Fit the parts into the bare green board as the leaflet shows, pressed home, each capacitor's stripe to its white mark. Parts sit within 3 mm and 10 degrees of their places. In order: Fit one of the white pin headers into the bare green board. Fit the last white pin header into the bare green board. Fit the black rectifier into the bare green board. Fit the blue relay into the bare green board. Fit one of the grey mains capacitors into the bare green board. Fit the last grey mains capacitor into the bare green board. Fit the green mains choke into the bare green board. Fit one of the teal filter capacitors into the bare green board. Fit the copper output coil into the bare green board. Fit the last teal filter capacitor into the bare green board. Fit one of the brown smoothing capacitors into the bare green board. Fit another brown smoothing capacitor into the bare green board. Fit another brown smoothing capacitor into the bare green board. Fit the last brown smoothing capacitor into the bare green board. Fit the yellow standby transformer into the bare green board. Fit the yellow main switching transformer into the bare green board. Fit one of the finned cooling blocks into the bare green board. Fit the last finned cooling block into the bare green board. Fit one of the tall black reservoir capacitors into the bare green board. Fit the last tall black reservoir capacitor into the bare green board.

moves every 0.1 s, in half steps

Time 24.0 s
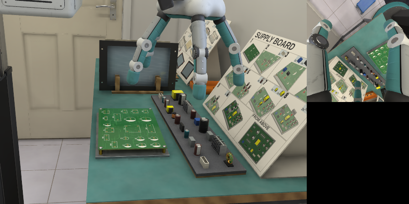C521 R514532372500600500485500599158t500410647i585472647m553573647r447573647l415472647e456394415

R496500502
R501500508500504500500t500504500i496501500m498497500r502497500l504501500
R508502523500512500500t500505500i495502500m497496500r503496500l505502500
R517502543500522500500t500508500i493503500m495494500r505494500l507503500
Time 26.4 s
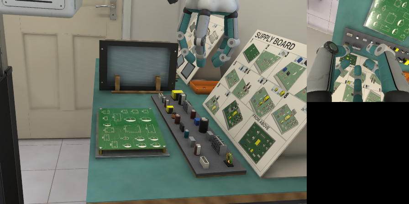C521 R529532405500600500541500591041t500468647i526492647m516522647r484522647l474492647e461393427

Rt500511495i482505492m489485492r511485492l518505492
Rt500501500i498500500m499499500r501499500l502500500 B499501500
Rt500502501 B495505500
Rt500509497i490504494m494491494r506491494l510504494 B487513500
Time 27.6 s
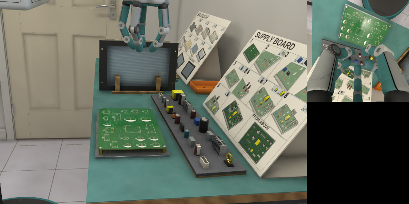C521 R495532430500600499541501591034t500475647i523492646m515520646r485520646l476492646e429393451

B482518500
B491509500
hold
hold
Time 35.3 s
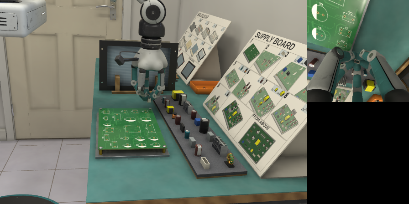C521 R499579468500600500542500591008t500484645i508494645m506509643r493507646l485498644e449426469

R455500400i486514488m494495496r518483483l514491494
R455502400499502503500t500514491i483515485m493493493r519481480l517491491
R455502400t500515490i481516483m491490491r521479477l520492489
R457502399500502500500t500517488i479517480m490488489r522477474l522492487
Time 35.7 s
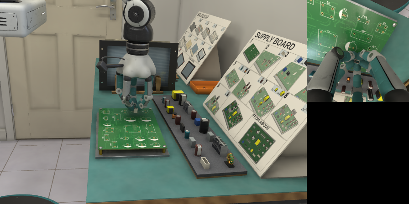C521 R490579447499600500544500590008t500485644i508494645m506508642r493507646l485498644e445424457

R455500400t500517489m490489491r521478476
R456500402498502501500i480517482l522491488
R456502403498502501500r522478476l522490488
R461502412
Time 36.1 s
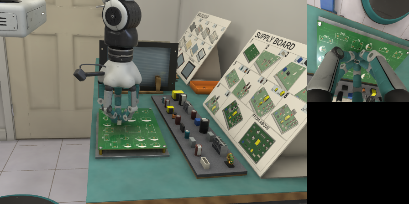C521 R481579426499600500545500589007t500485644i508494645m506508642r493507646l485498643e441423445

R464502426
R474508446i480518482r522478475l522489488
R483514466498502501500t500512493i488517488m494495496r519483482l515488493
R491512484t499511494i488517489m495496497r519484483l514488494
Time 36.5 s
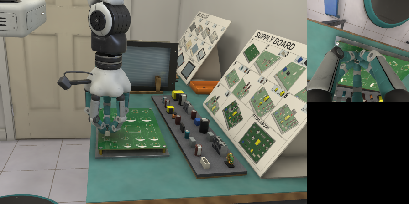C521 R477581416499600500546501589008t500484644i509495645m506509642r493507646l485498644e439424437

Ri487517488
hold
R498500501t499512493i486518487r520483481
hold
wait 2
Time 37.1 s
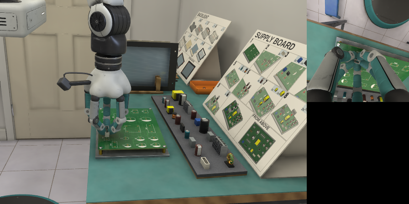C521 R477581416499600499546501589008t500484645i509495645m506509643r493507646l485498644e439425437

R500500500
hold
hold
hold
R495504502495500498500
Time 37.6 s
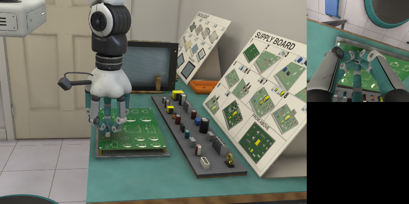C521 R477581416499600499546501589008t500484645i509495645m506509643r493507646l485498644e439425437

R494506507489500496500
R495506509487502495500
R496506506487502495500
R495506504488502497500t499512493r521484481
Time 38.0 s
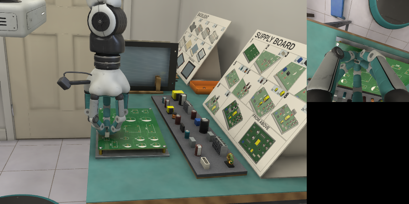C521 R477582417502600491547507588008t500484645i509495645m506509643r493507646l485498644e440424439

R496506506489502496500
R498508505
R498510501
R497512499
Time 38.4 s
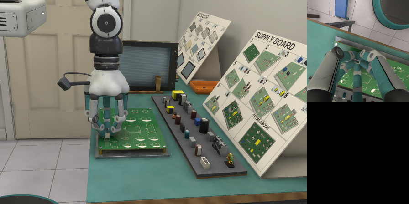C521 R477583417503599486547511587008t500484645i509495645m506509643r493507646l485498644e441425441

R497510499
Rt499514491i484519485m493493495r523481477l516487492
Rt499516490i482519483m491491493r524479475l519487491
R496508500500500500500t499518489i479520480m490489491r525477472l521487489
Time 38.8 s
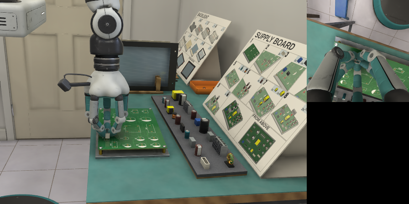C521 R477584417504599486548511587008t500485644i509495645m506509643r493507646l485498643e442425441

Rt499517489
Rt499517489i481520482l521486489
Rt499517489r526477471
R496504500
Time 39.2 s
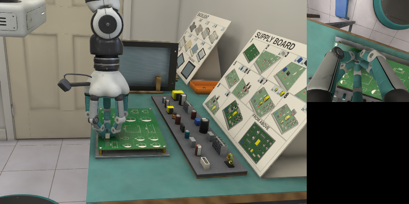C521 R477584417504599486547511587008t500485644i509495645m506509643r493507646l485498643e442425441

R496500500
R496498500500506500500
R496496500500510500500t499515490i485520484m492492493r525479474l518487491
Rt499512493i488517489m495497497r521483480l514489494
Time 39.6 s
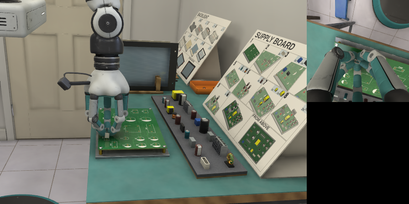C521 R477583417503599486551511586008t500485644i509495645m506509643r493507646l485498643e441425441

Rt499512493i488517488
Rt499512493i487517487
Rt499512493m495496497
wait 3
R496502500
hold
hold
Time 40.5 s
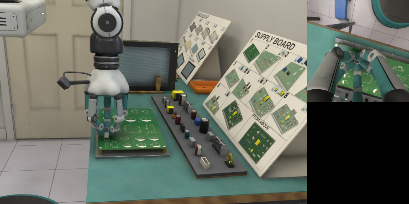C521 R476583417503599486551511585008t500485644i509495645m506510643r493507646l485498644e441424441

hold
R497502499498500496500
R497504499498498495500t499512492i487517488m496496497
R498504501
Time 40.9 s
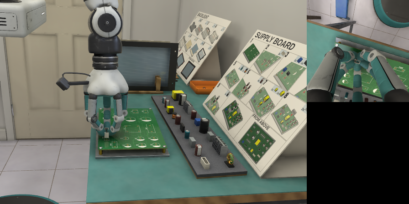C521 R476583417505599485551511586008t500485644i509495645m506510643r493507646l485498644e441424441

R498504501
R498506501
hold
R496506500
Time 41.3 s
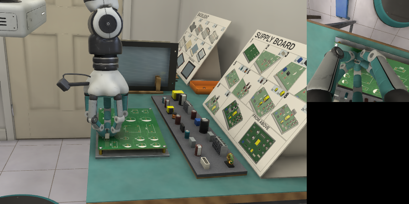C521 R477584417505599485551511586009t500485644i509495645m506510643r493507646l485498644e441425441

R496508500
R496508500
R496508500t499513492i486518487m495495496r522482479l515488493
Rt499515490i483519484m493492494r523480476l518487491
Rt499517489i481519482m492490493r525478474l520488490
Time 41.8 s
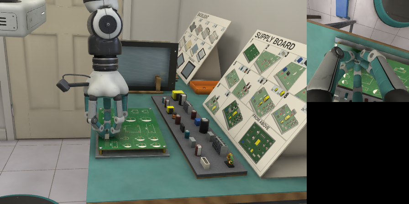C521 R477584417505599485551511586008t500485644i509495645m506509643r493507646l485498644e441425441

Rt499518489i479520481m491489492r525477472l521488489
R496508500t499518489i481520482l521487489
R496510500t499518488m491490492
R496518500t499518488l521486489
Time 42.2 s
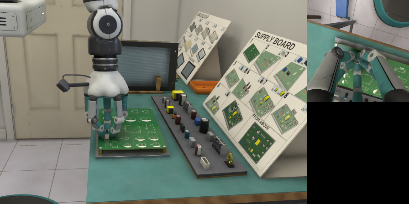C521 R477584417506599485551510585008t500485644i509495645m506509643r493507646l485498643e442425441

R496526500t499518488r526477471
R494532501t500516490i476510481m489484486r518478479l522505485
R493536499
hold
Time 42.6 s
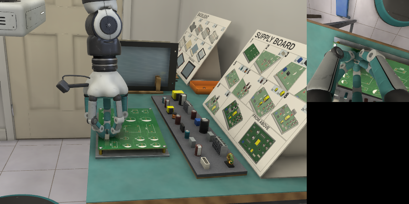C521 R477584418507599484551510585007t500484644i507493644m505507641r492505645l485497643e442426441

R494534496
R494528496
R494520496
R496514495
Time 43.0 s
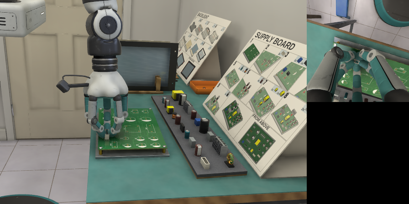C521 R477584418506599485551510585007t500484644i507493644m505507641r492506645l485498643e442425441

R497510497
hold
hold
R497506497
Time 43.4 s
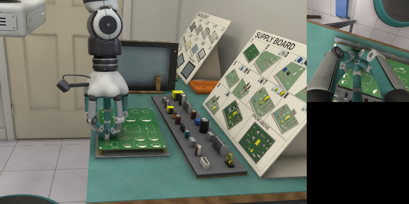C521 R477584418506599485551510585007t500484644i508493644m506507641r493506645l485498643e442425441

R497504499t500513493i483509487m492489491r515483485l517503489
R497504499t500504498i494503496m497496497r505494496l506501497
Rt500499500i500499500m500500499r500500499l500499500
Rm500501500r499500500
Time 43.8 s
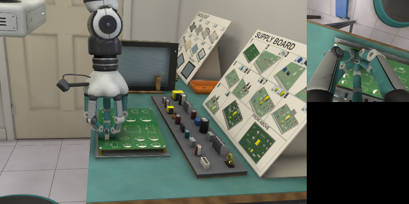C521 R477584417505599485551511585009t500483645i509492645m507508642r492507646l484498644e441425441

Rt500500499i500500499r499501500l500499500
Rt500500499i500501500m500501500l500500499
Rt500498500i502500500m501502500r498502500l498499500
Rt500493500i510499500m505508501r494509500l494497500
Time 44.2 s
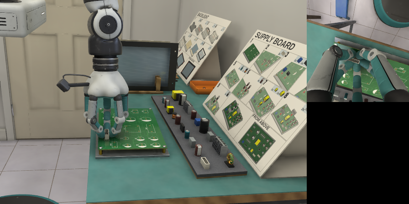C521 R477584417505599485551511586012t500481645i510492645m507509642r492508645l482497644e442425441

Rt500490501i516499500m508512503r492514500l494496501
Rt500491501i518499501m506509504r491517500l495496502
R494502501t500497501i516500502m504506503r493515501
R494496501t500501501i513500502m504505504r497506501
